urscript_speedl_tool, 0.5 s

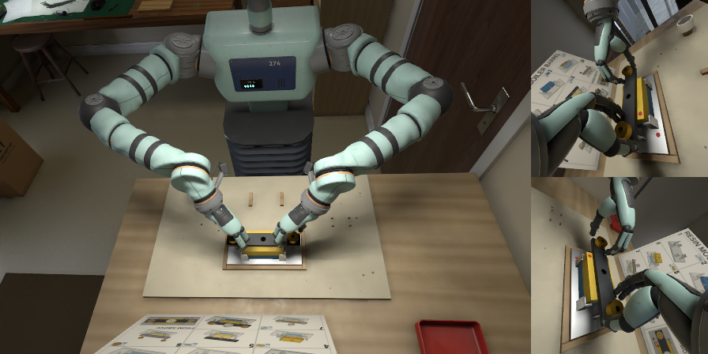R -120 708 339, 0 100 0, 66 0 -75, 36, tips 12 15 104, 20 64 105, 6 64 105. L 15 706 340, 0 100 0, 84 0 55, 41, tips 12 -12 104, 20 -66 105, 6 -65 105. Base. Camera 1683, -5 81 59, 100 7 0

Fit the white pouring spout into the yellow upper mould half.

speedl(in_tool([-0.004, -0.008, -0.023, 0.00, 0.00, 0.00]), a=5) # right
rq_move(136) # right
set_thumb([0.000, 0.000, 0.000]) # right
set_index([0.000, 0.003, 0.000]) # right
set_middle([-0.001, 0.003, 0.000]) # right
speedl(in_tool([-0.006, 0.006, -0.025, 0.00, 0.00, -0.01]), a=5) # left
rq_move(140) # left
set_thumb([0.000, 0.000, 0.000]) # left
set_index([0.000, 0.000, 0.000]) # left
set_middle([0.000, 0.000, 0.000]) # left
set_base([0.000, 0.000, 0.000])
